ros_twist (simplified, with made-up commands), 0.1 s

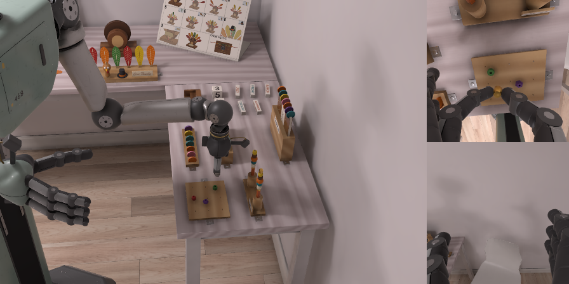R 477 -345 651, 89 43 -18, 44 -90 2, 126, tips 0 -75 145, 23 74 147, 0 74 147, -23 74 147. L 536 316 118, 0 0 -100, 23 -97 0, 9, tips 0 13 144, 23 -82 143, 0 -13 147, -23 -88 141. Base. Camera 899 -936 1334, -22 73 -64, 95 31 3

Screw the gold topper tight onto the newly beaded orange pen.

right_twist: {linear: {x: 0.000, y: 0.000, z: 0.000}, angular: {x: 0.00, y: 0.00, z: 0.00}}
right_gripper: {position: 0.126}
right_thumb: {thumb_x: 0.000, thumb_y: 0.000, thumb_z: 0.000}
right_index: {index_x: 0.000, index_y: 0.000, index_z: 0.000}
right_middle: {middle_x: 0.000, middle_y: 0.000, middle_z: 0.000}
right_ring: {ring_x: 0.000, ring_y: 0.000, ring_z: 0.000}
left_twist: {linear: {x: 0.073, y: 0.048, z: 0.112}, angular: {x: -0.01, y: 0.00, z: 0.69}}
left_gripper: {position: 0.000}
left_thumb: {thumb_x: 0.000, thumb_y: 0.000, thumb_z: 0.000}
left_index: {index_x: 0.000, index_y: 0.000, index_z: 0.000}
left_middle: {middle_x: 0.000, middle_y: 0.000, middle_z: 0.000}
left_ring: {ring_x: 0.000, ring_y: 0.000, ring_z: 0.000}
cmd_vel: {linear: {x: 0.000, y: 0.000}, angular: {z: 0.00}}
